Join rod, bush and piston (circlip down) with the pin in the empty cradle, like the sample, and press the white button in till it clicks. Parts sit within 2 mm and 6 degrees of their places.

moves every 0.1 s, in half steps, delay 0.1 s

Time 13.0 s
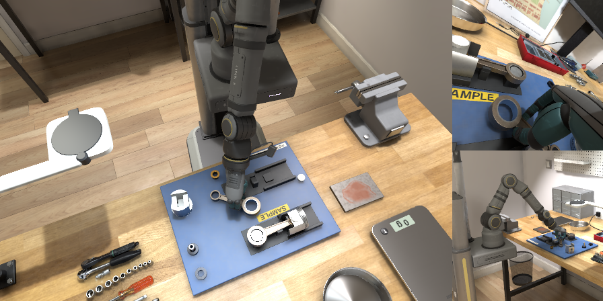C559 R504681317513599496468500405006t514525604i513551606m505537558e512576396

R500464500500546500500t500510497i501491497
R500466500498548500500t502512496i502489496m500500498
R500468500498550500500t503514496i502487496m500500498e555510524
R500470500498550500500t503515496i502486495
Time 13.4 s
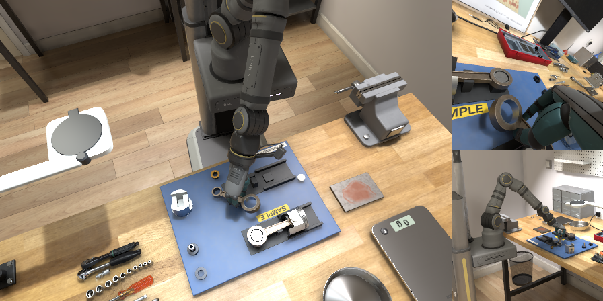C559 R504675317512599492444500417007t513525604i513552605m505537555e520576400

R500470500500550500500t502516495i503484494m500501498
R500472500500550500500i503483494
R500472500500550500500
R500474500500550500500
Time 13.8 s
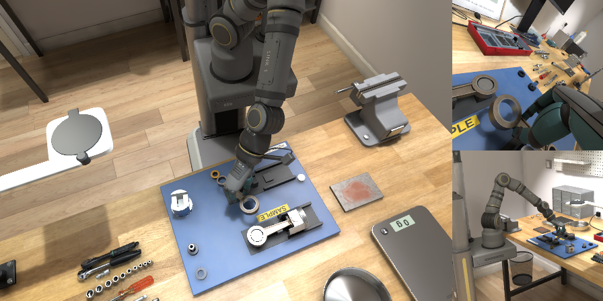C559 R504670317509599489423500436007t514526604i513552606m505538552e527577403

R500474500500550500500
R500476500500550500500
R500476500500550500500
R502476500500548500500
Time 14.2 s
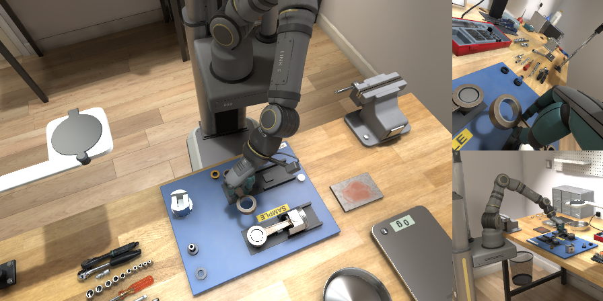C559 R504666317506599487408500460007t514526604i513552606m505538552e532580404

R502476502500548502500
R502476504500550502500
R501476506500550500500
R501480510500550500500
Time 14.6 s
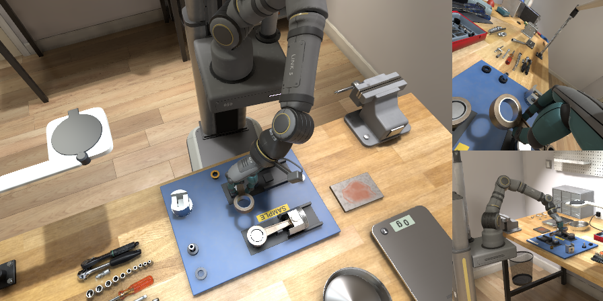C559 R504662317501599486401500487007t514526604i513552606m505538552e536584402

R504486516500548500500
R506492519500548500500
R506498519500550500500
R504502520500550500500
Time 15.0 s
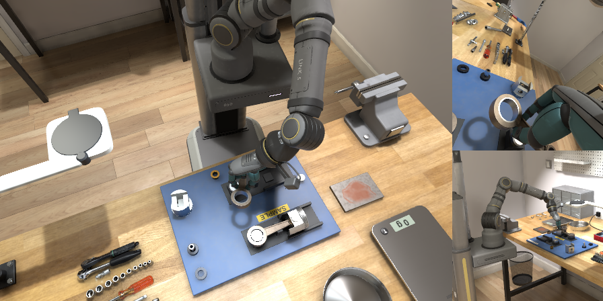C559 R505660320498599485401500515007t514526604i513552606m505538552e538587399

R504508520500550500500
R504510520500550500500
R504512520500548500500
R504512520500548500500
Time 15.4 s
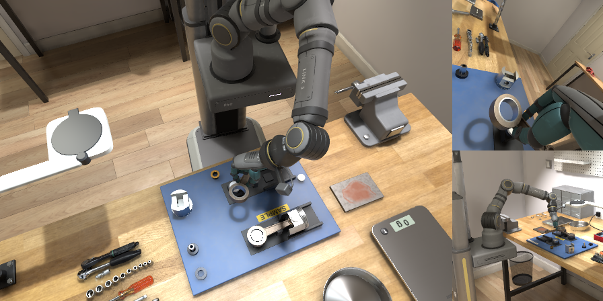C559 R506662323493599486409500542007t514526604i513552606m505538552e539591396

R504514520500548500500
R506514519500550500500
R504516518502550500500
R504518516502550500500
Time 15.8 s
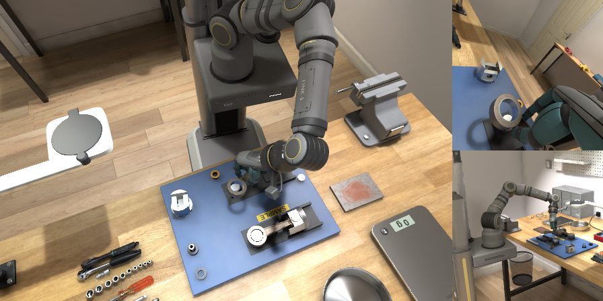C559 R507664327490599488424500566007t514526604i513552606m505538552e540595392

R504522516500550500500
R503524514500548500500
R503526510500548500500
R501526506500542500500
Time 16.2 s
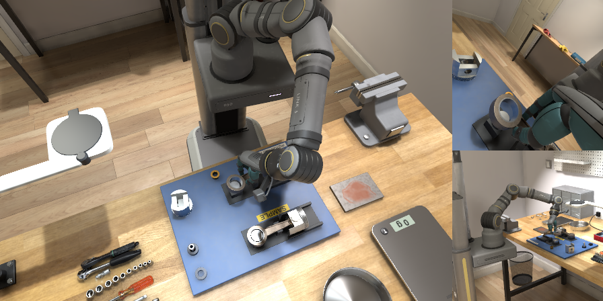C559 R507668329487599492446499584007t514526604i513552606m505538552e539599387

R500526504500534498500
R500520502500522498500
R498512502
hold
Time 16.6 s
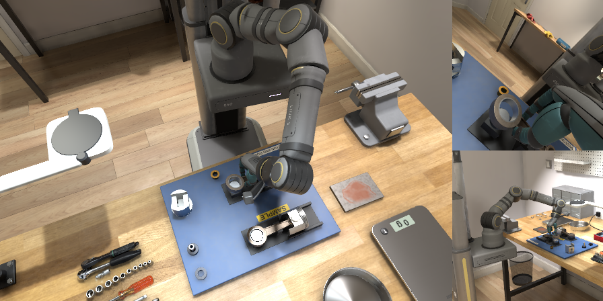C559 R508672330486599494462500592007t514526604i513552606m505538552e537603383

hold
hold
hold
hold
hold
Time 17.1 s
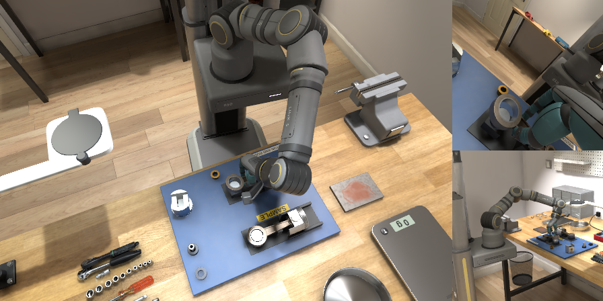C559 R507672330486599495463500593007t514526604i513552606m505538552e537603383

R498496498
hold
hold
R498498500
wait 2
R498504500503500490500
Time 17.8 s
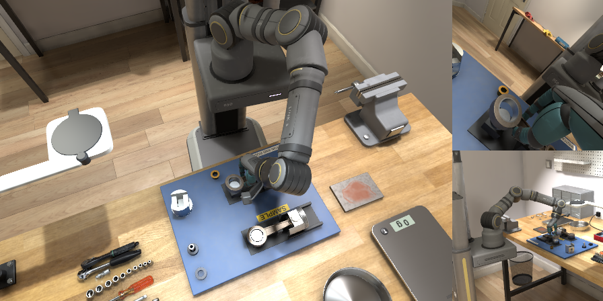C559 R507672330486599495463500593007t514526604i513552606m505538552e537603383

R496512500508500481500
R494516501511500473500
R496518500511500471500
R496518500508500477500
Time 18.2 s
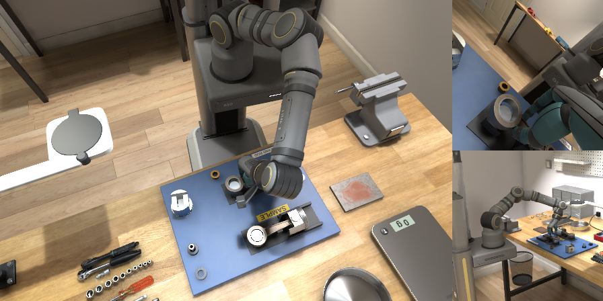C559 R507674330496600499463500593007t514526604i513552606m505538552e534603381

R498518500
hold
R498508498
hold
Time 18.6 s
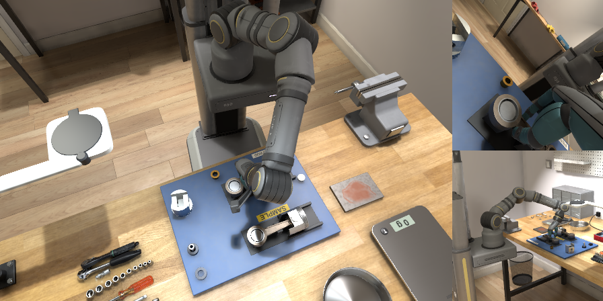C559 R507677330504600501463500593007t514526604i513552606m505538552e532604379

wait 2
R498500500t501508498i501492498
Rt500499500i500499500
Ri500501500
Rt500499500i500501500
Rt500499500i500502500
Rt500498500i500503500
Rt500492499i500508499m500499504
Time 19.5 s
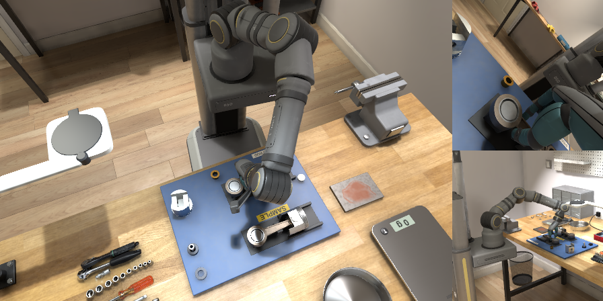C559 R507677330504600501463500593010t514523605i513554606m505538552e531604379

Rt500493500i500506500m500500504
Rt499497500i500504500m500498506
Ri500501500m500499506
Rm500500505
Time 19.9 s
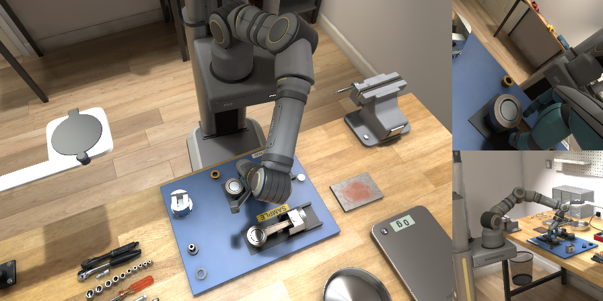C559 R507677330504600501463500593019t513517604i513560606m505537557e531604379

hold
Rm500500502
hold
hold
R496482502498494504500t500497500i500503500
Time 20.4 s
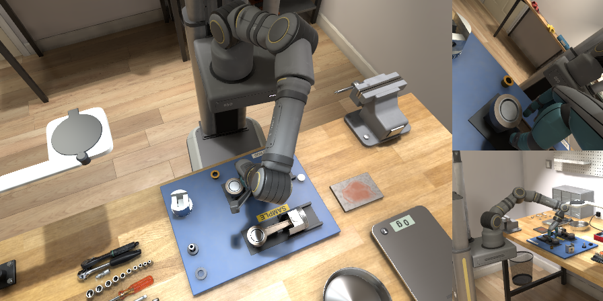C559 R507677330504600501463500593018t513518604i513561606m505536562e531604379

R495466507497490508500
R489462513494480515500
R484468520490474519500
R480480524488468523500
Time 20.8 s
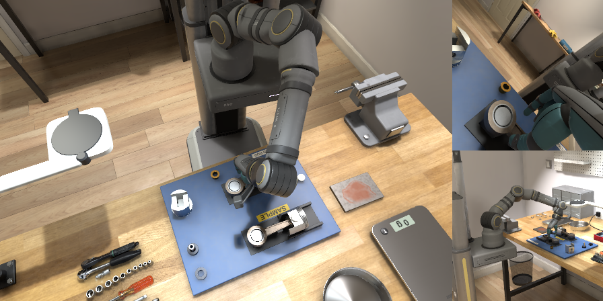C559 R506673331499600499456501590022t513515604i513564606m505536562e533602381

R477488527486466524500
R477496527484464524500
R477498527482464524500
R477500527480464524500
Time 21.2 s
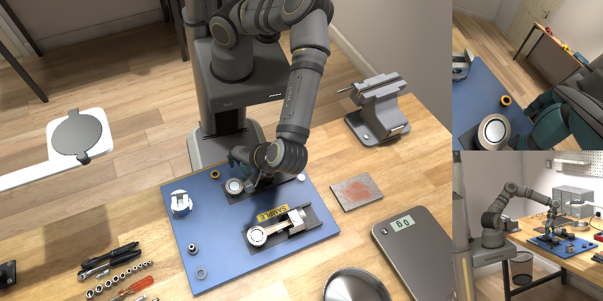C559 R502671335487599489440501580023t513515604i513564606m505536562e539596390

R479500526480466522500
R477502529478466520500
R477500527478466520500
R475500529478464518500
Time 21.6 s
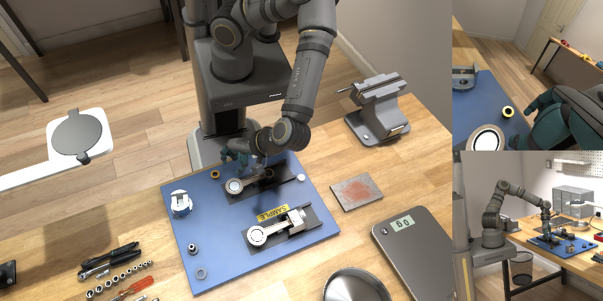C559 R498671339478594474425501566023t513515604i513564606m505536562e544592402

R475500529478464518500
R473502529476466517500
R473502529475468515500
R473502529479474512500
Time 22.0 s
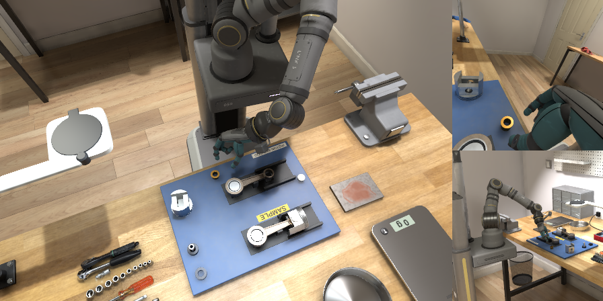C559 R494671343476587458413501550023t513515604i513564606m505536562e548589414

R475500527485480508500
R482500518490488505500
hold
hold
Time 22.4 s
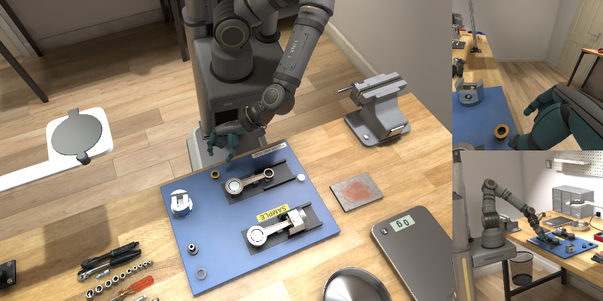C559 R491671347478582448408501540023t513515604i513564606m505536562e551590422

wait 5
R498502498
hold
hold
hold
